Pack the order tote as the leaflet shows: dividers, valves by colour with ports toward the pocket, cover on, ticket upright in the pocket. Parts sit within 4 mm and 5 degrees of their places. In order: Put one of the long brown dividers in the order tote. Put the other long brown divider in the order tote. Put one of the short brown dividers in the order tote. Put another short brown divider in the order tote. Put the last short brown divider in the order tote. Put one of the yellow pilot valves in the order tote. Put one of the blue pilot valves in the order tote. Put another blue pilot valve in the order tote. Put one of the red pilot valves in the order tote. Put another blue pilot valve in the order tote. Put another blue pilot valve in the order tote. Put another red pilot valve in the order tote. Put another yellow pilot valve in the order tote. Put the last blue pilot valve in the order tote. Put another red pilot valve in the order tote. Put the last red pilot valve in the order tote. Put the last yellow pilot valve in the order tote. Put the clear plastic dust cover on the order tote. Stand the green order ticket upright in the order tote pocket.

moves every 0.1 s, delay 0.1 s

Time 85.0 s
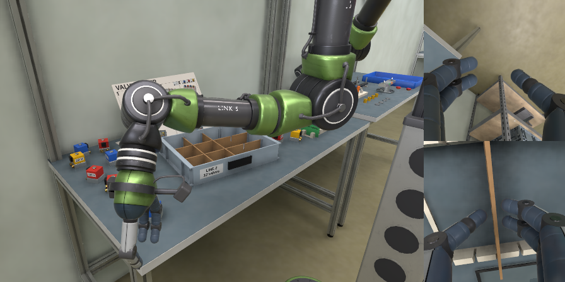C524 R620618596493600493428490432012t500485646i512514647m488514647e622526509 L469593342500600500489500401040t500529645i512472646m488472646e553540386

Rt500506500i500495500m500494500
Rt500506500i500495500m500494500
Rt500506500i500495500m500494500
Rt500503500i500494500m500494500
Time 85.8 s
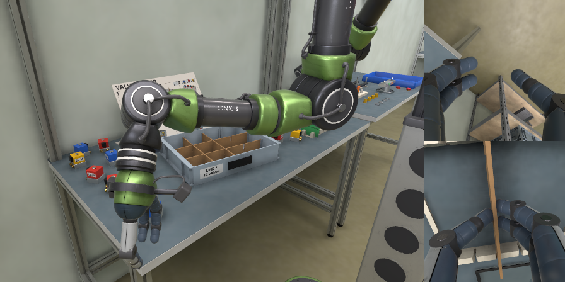C524 R620618596493600493428490432000t500493645i512508646m488508647e622526509 L469593342500600500489500401040t500529645i512472646m488472646e553540386

R501480499
R496464496t500524485
R489450489m500478489
R475451477500501500500
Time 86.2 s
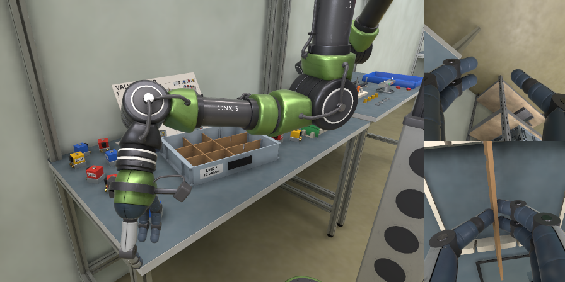C524 R618608595493600494427491432000t500493645i512508646m488508647e622529504 L469593342500600500489500401040t500529645i512472646m488472646e553540386

R461465464500502500500
R449481454500503500500
R443491450499504500500
R442495449499504500500
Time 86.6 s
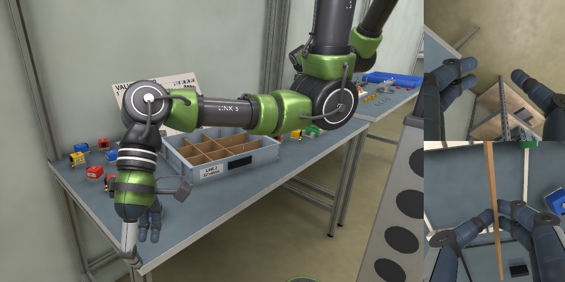C524 R603599582493600495425491434000t500493645i512508646m488508647e619534491 L469593341500600500489500401040t500529645i512472646m488472646e553540386

R442496448499504500500
R442496448499504500500
R442496448499504500500
R442496449499505501500
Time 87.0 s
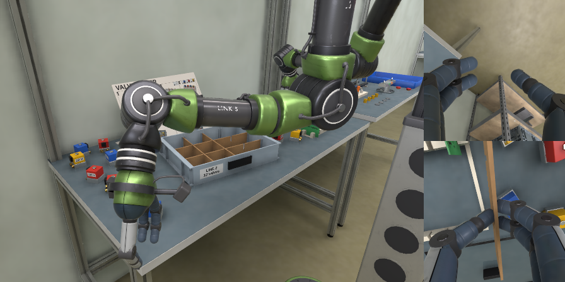C524 R583597565493600495422491438000t500493645i512508646m488508647e616537482 L469593341500600500489500401040t500529645i512472646m488472646e553540386

R442496448499505501500
R442496449499505501500
R442496448499504500500
R442496449499504500500
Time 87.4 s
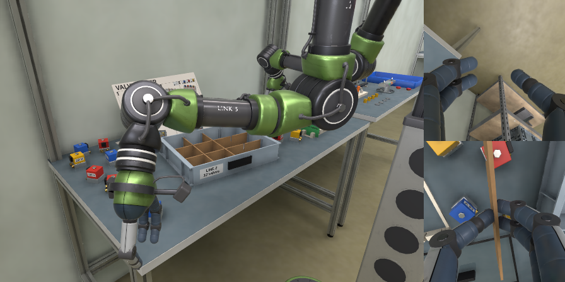C524 R562596547493600495419491442000t500493645i512508646m488508647e612537477 L469593341500600500489500401040t500529645i512472646m488472646e553540386

R442496448499504500500
R442496449499504501500
R442496449499504501500
R444497450499503501500
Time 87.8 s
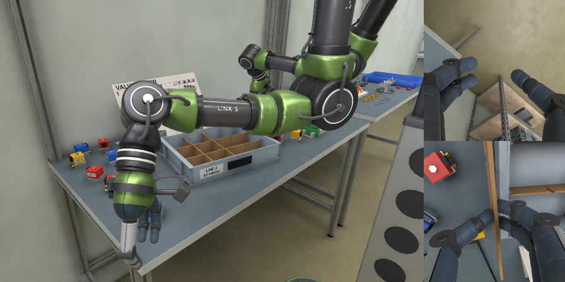C524 R542595530492600495416491446000t500493645i512508646m488508647e604535476 L469593341500600500489500401040t500529645i512472646m488472646e553540386

R446498453499503501500
R456504460
R469511472500502500500
R483514483
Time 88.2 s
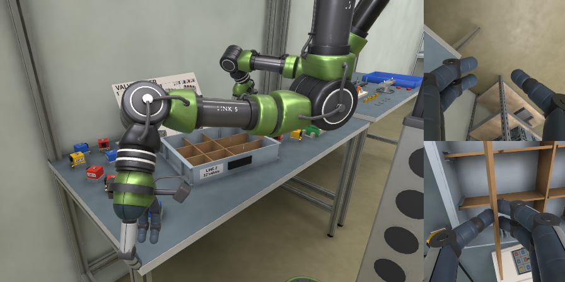C524 R526596516492600495415491449000t500493645i512508646m488508647e594532475 L469593341500600500489500401040t500529645i512472646m488472646e553540386

hold
hold
R501500500499500501500
hold
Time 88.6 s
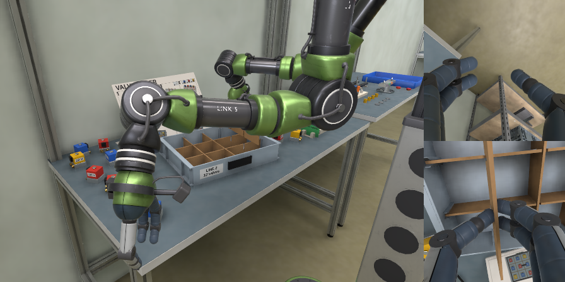C524 R524598514492600495414491449000t500493645i512508646m488508647e592532475 L469593341500600500489500401040t500529645i512472646m488472646e553540386

Rt500523486i500479489m500478488
R501500500500500501500
R503501500500500503500
R504502499499500505500
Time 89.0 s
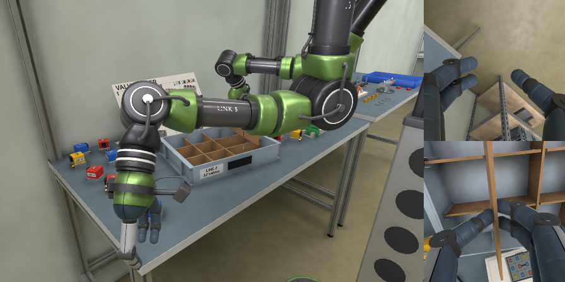C524 R523598514491599495414489449000t500493645i512508646m488508647e593532475 L469593341500600500489500401040t500529645i512472646m488472646e553540386

R504504499499499505500
R503506499
R502506499
R502505498
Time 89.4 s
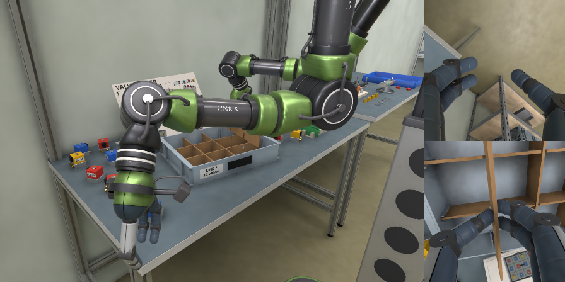C524 R524600514487599494415485449000t500493645i512508646m488508647e595533474 L469593341500600500489500401040t500529645i512472646m488472646e553540386

R502505498
R502506499
R501510500499501499500
R501513501
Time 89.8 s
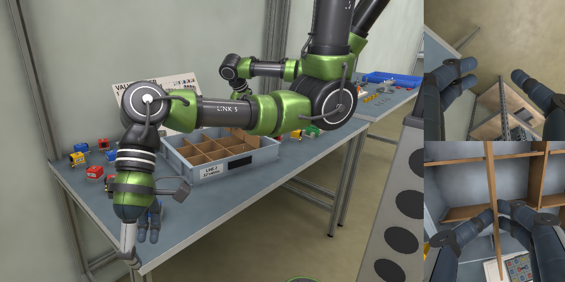C524 R524603514487599494415486449000t500493645i512508646m488508647e595533474 L469593341500600500489500401040t500529645i512472646m488472646e553540386

R500518502499500499500
R501521501
R501524501
R502524500
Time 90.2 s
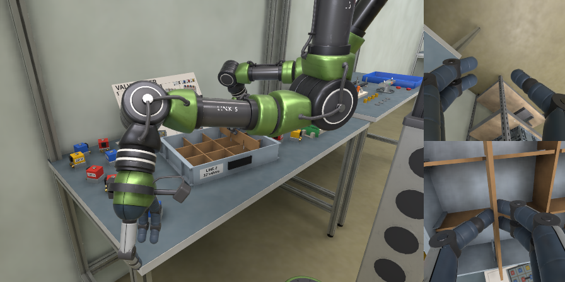C524 R524610514488599492415486449000t500493645i512508646m488508647e593532475 L469593341500600500489500401040t500529645i512472646m488472646e553540386

R501521500
R501517500
R501513500
R502509500
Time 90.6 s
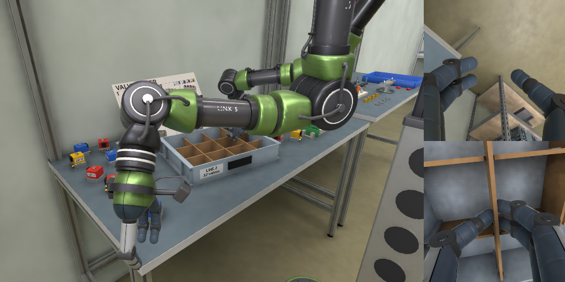C524 R524617514488599493415486449000t500493645i512508646m488508647e591531476 L469593341500600500489500401040t500529645i512472646m488472646e553540386

R502505500
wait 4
R501499499t500518491i500484492m500483492
Rt500506498i500494498m500494498
R501498500t500499500i500501500m500501500
R501496500t500498500i500502500m500502500
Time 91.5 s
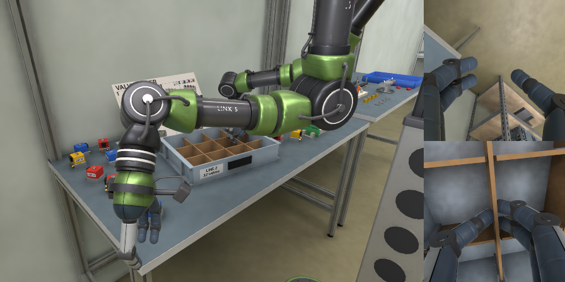C524 R524618514488599493415486449000t500492645i512508646m488508647e590530476 L469593341500600500489500401040t500529645i512472646m488472646e553540386

R502486500t500497499i500503499m500503499
R505475501500498500500t500497499i500504499m500504499
R519467507501492500500t500487500i500512500m500512500
R536467515502485499500t500481501i500518501m500518501
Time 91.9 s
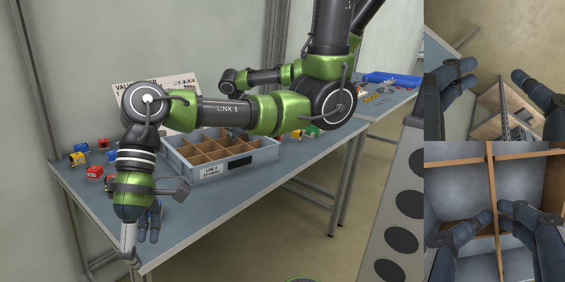C524 R525613514488599493416486448006t500489645i512512646m488512646e594532475 L469593341500600500489500401040t500529645i512472646m488472646e553540386

R554476521504479499500
R564488525504475499500m500510500
R569496527505472498500t500496500
R569500528505470498500
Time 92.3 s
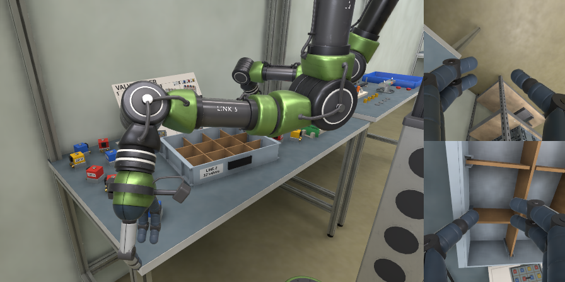C524 R542605521491599494431489428040t500471646i512528647m488528647e613538469 L469593341500600500489500401040t500529645i512472646m488472646e553540386

R569500528505468497500
R569500528505468497500
R569500528505469497500
R569500527505471497500
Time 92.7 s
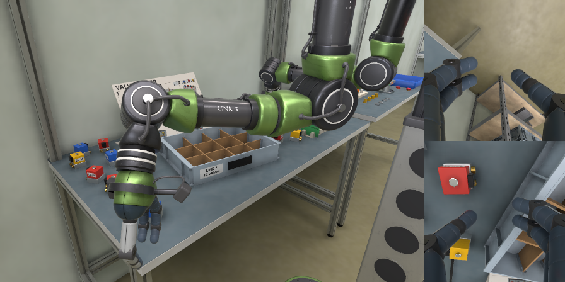C524 R566605531495600496462494408042t500470646i512529647m488529647e628540460 L469593341500600500489500401040t500529645i512472646m488472646e553540386

R566500526504474498500
R561500524503477498500
R550500520503483498500
R537500515502489499500
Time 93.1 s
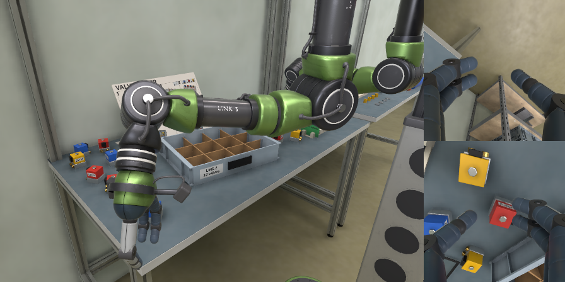C524 R588605540499600498492498400042t500470646i512529647m488529647e634539451 L469593341500600500489500401040t500529645i512472646m488472646e553540386

R522500509502494499500
hold
hold
R501500500
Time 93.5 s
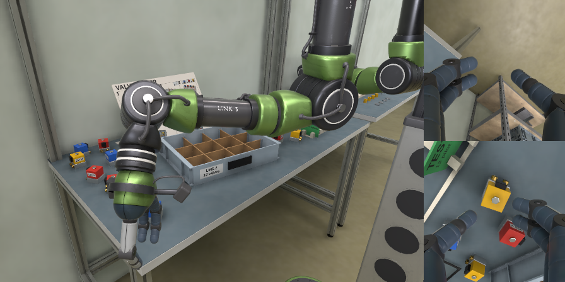C524 R595605543500600500499500400042t500470646i512529647m488529647e634539449 L469593341500600500489500401040t500529645i512472646m488472646e553540386

hold
hold
R501506499t500494500i500506500m500506500
R502512498
R502518498
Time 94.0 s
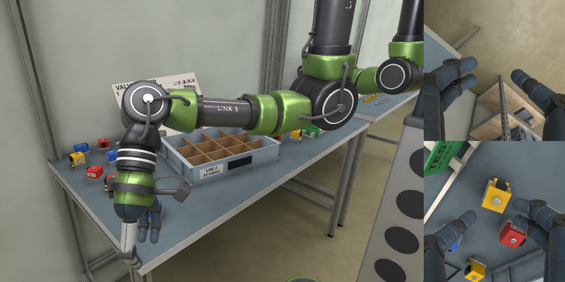C524 R595606543500600500499500400046t500468646i512531647m488531647e634539449 L469593341500600500489500401040t500529645i512472646m488472646e553540386

R502520498500501500500
R501521499
R501521499
R501518499
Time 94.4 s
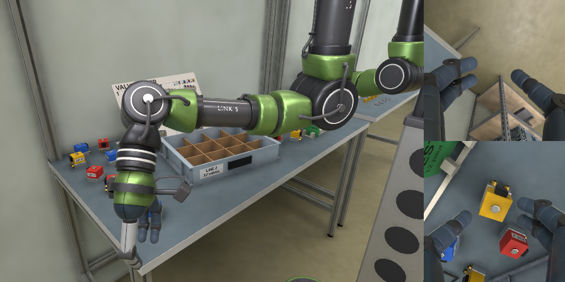C524 R596613542500600500498500400053t500464646i512535647m488535647e633539450 L469593341500600500489500401040t500529645i512472646m488472646e553540386

R501514499
hold
hold
hold
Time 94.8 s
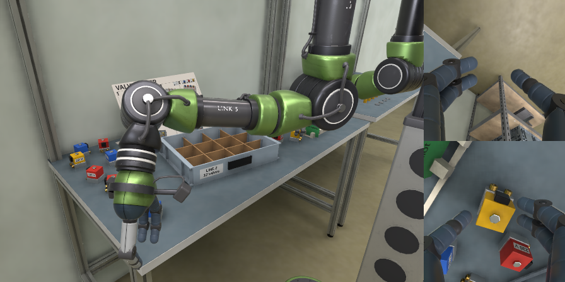C524 R596618542500600500498500400053t500464646i512535647m488535647e633539450 L469593341500600500489500401040t500529645i512472646m488472646e553540386

R501500500
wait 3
Rt500504500i500496500m500496500
Rt500505500i500495500m500495500
Rt500505500i500495500m500495500
Rt500505500i500494500m500495500
Rt500505500i500494500m500495500
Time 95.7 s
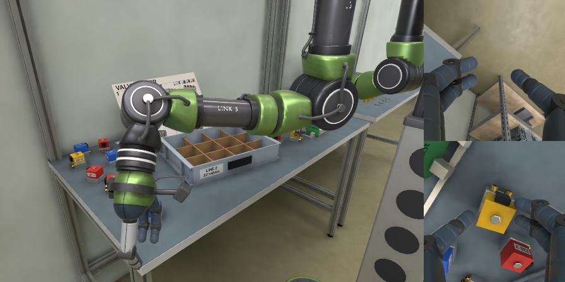C524 R596618542500600500498500400045t500469646i512531647m488530647e633539450 L469593341500600500489500401040t500529645i512472646m488472646e553540386

Rt500505500i500499500m500494500
Rt500506500m500494500
Rt500501500m500494500
R500500499t500503499i500496499m500497499
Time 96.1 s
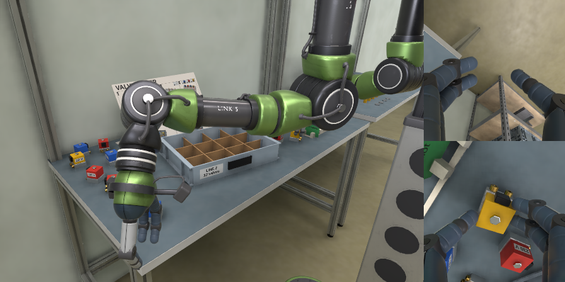C524 R596618542500600500498500400038t500473646i512530647m488525647e633539450 L469593341500600500489500401040t500529645i512472646m488472646e553540386

Rt500509497i500490498m500493498
R500498499t500513496i500488497m500491497
R499488499500502500500i500491498
R496475498500506500500m500490497
R485460493501516499500i500492498
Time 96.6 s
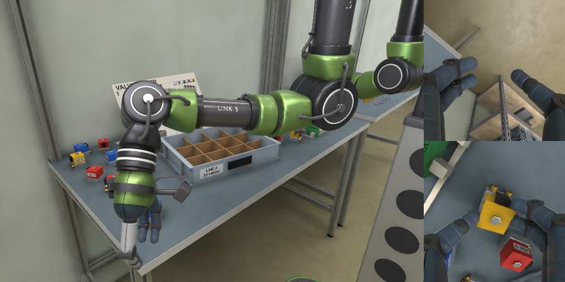C524 R595616542500600500497500400034t500474645i512526646m488525647e633539450 L469593341500600500489500401040t500529645i512472646m488472646e553540386

R473451488502527498500
R462448483502535498500t500513496i500490498m500489497
R457450481503537498500t500515495i500489497m500488496
R461460483502530498500t500516495i500488497m500486496
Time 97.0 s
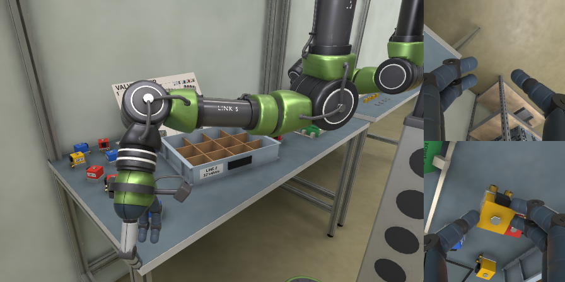C524 R586600538502600502467502406034t500475645i512526646m488525647e632540455 L469593341500600500489500401040t500529645i512472646m488472646e553540386

R471471487501521498500
R484483493500511499500
hold
R499497499
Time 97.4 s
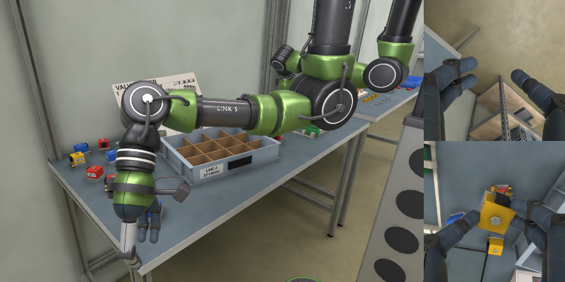C524 R576591534505600503446505416033t500475645i512526646m488525647e628540460 L469593342500600500489500401040t500529645i512472646m488472646e553540386

R501499499
hold
hold
B502503500
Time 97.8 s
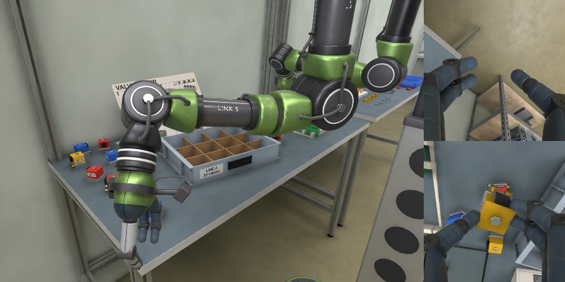C524 R576591534505600503445505416033t500475645i512526646m488525647e628540460 L469593341500600500489500401040t500529645i512472646m488472646e553540386

B509509500
B519519500
B529528500
B537536500
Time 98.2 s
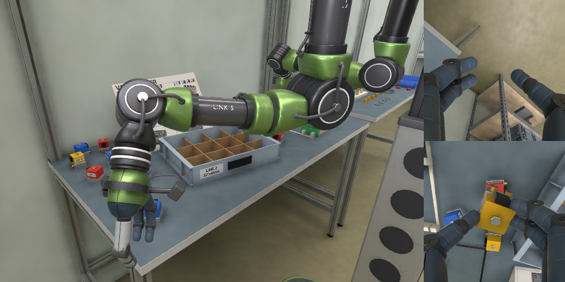C524 R570591534504600503445504416033t500475645i512526646m488525647e618540460 L464592342499600500489500401040t500529645i512472646m488472646e543540386

B542541500
B544543499
B543542499
B540539500
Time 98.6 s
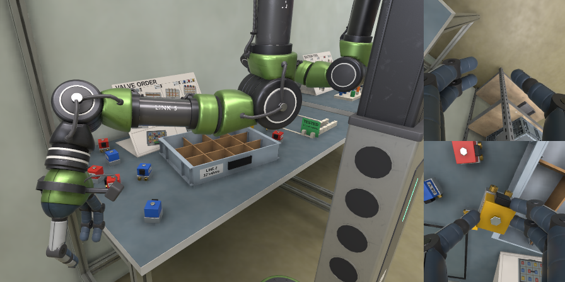C524 R543591536505600503445505416033t500475645i512526646m488525647e592540461 L436593343500600500488500401040t500529645i512472646m488472646e517540387

B534533500
B526525500
B516516500
hold
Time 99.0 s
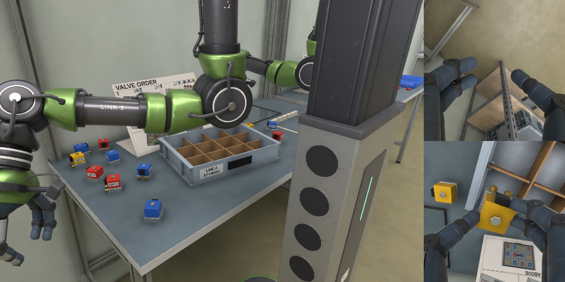C524 R524591536505600503445505416033t500475645i512526646m488525647e576540462 L417593344500600500489500401040t500529645i512472646m488472646e502540388

hold
hold
hold
hold
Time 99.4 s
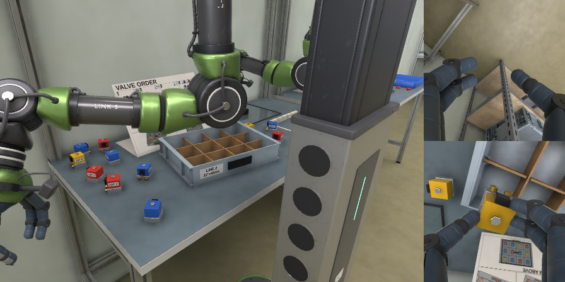C524 R525591536504600503445505417033t500475645i512526646m488525647e576540462 L418592344500600500489500401040t500529645i512472646m488472646e501540388

hold
hold
hold
hold
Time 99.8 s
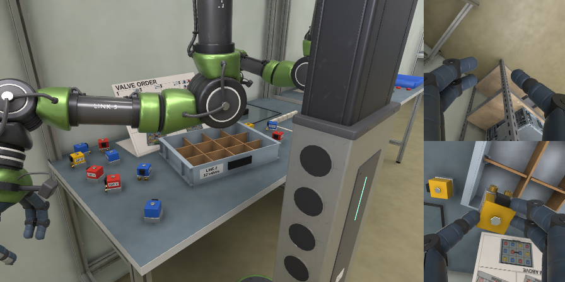C524 R523591536505600502445505416033t500475645i512526646m488525647e575540462 L416593344500600500488500401040t500529645i512472646m488472646e501540388

hold
hold
hold
R500500499
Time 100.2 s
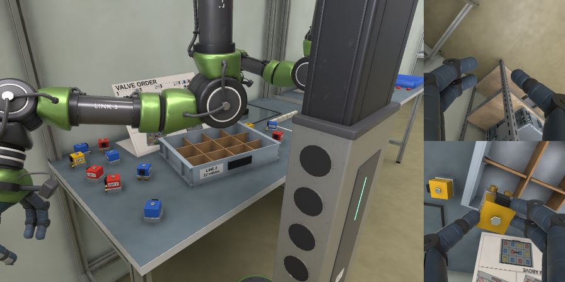C524 R524591536505600503445505416033t500475645i512526646m488525647e575540462 L417593344500600500489500401040t500529645i512472646m488472646e501540388

R502504498500500501500
R504510497501500502500
R504520497
R503529498
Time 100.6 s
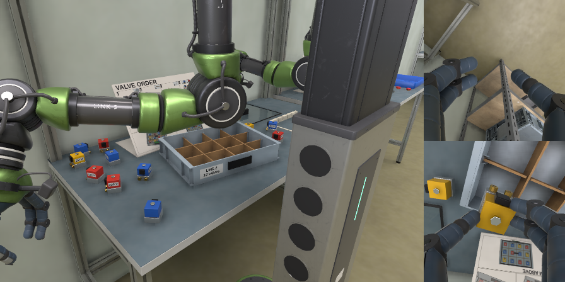C524 R524593536504600503445504417033t500475645i512526646m488525647e577540461 L417593344500600500488500401040t500529645i512472646m488472646e501540388

R502535499
R501537499
R500537500m500485495
R500535500
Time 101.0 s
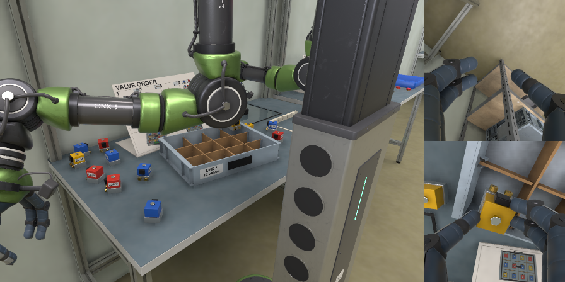C524 R525605535503600503445504417033t500475645i512526646m488525647e576540461 L417593344500600500489500401040t500529645i512472646m488472646e501540388

R501528499
R502520499
R502511499
R501506499
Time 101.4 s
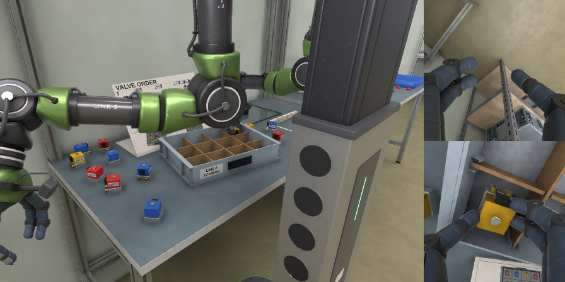C524 R525615535503600503445504416033t500475645i512526646m488524647e575540462 L417593344500600500489500401040t500529645i512472646m488472646e501540388

hold
R501501499
R501500500
hold
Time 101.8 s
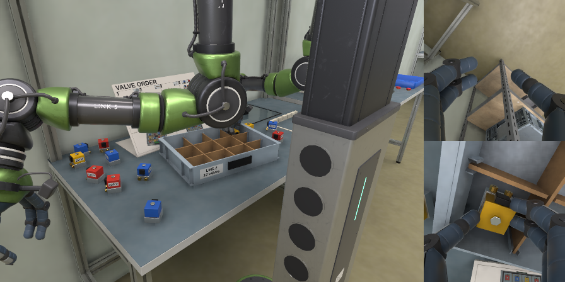C524 R525616535503600503445504417033t500475645i512526646m488524647e575540462 L417593344500600500489500401040t500529645i512472646m488472646e501540388

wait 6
R502499500t500508498i500494499m500492498
R502498500t500501500i500499500m500499500
Rt500498500i500502500m500502500
R501495500t500497500i500503500m500502500
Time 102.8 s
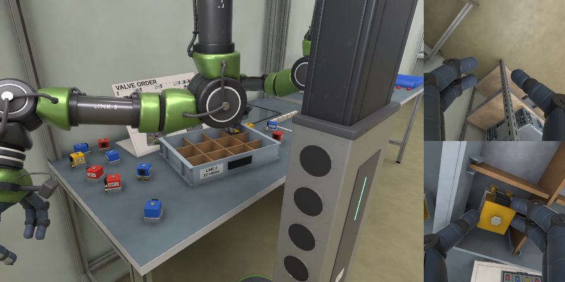C524 R525616536503600503445505416036t500474645i512527647m488526647e575540462 L417593344500600500489500401040t500529645i512472646m488472646e501540388

R502486500m500502500
R504476502500501500500
R516469510500502500500t500499500m500502500
R530469521499504501500t500499500
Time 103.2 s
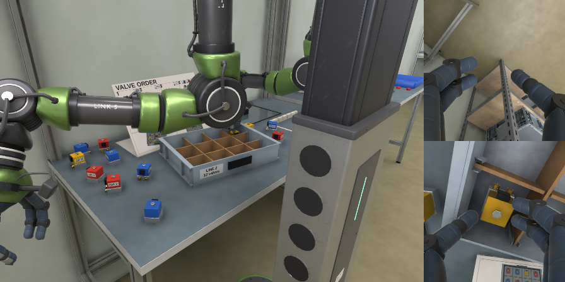C524 R528608538503600503444504417040t500472645i512529647m488528647e576540461 L417593344500600500489500401040t500529645i512472646m488472646e501540388

R544478531499506501500
R552489537499507501500t500498501
R557498539499508501500
R558501541500508501500t500499500
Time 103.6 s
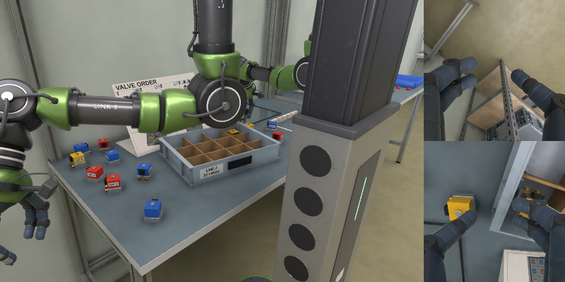C524 R542604548501600501438502421042t500470646i512529647m488529647e576540461 L417593344500600500489500401040t500529645i512472646m488472646e501540388

R558502541500508501500
R557501541500508500500
R555501539499507500500
R551501536500506500500
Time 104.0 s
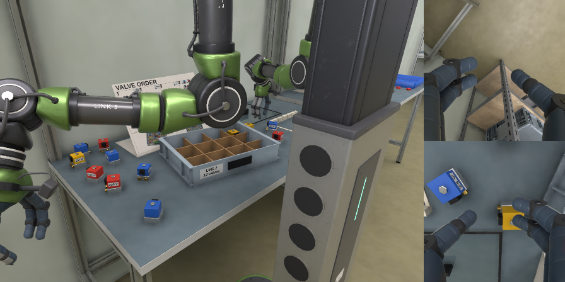C524 R564605564500600500430500428042t500470645i512529647m488529647e574540467 L417593344500600500489500401040t500529645i512472646m488472646e501540388

R541501529500504500500
R531501521500503500500
R519500512
hold
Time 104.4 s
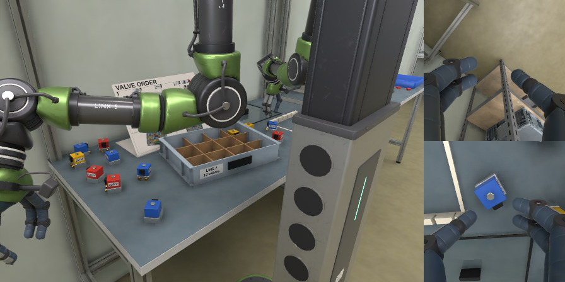C524 R574605571499600499428499431042t500470645i512529647m488529647e574539474 L417593344500600500489500401040t500529645i512472646m488472646e501540388

hold
hold
hold
hold
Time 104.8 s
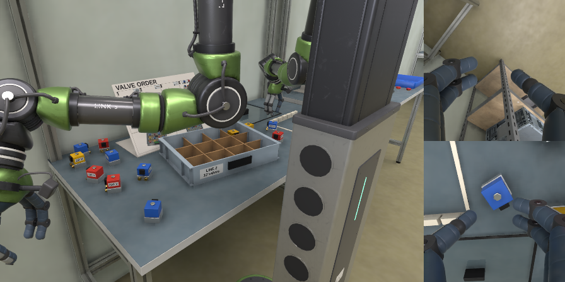C524 R574605571500600500428500431042t500470645i512529647m488529647e574539474 L417593344500600500489500401040t500529645i512472646m488472646e501540388

R500505497501500500500t500496500i500504500m500504500
R500511494501500499500t500494500i500506500m500506500
R500518494
R500521496
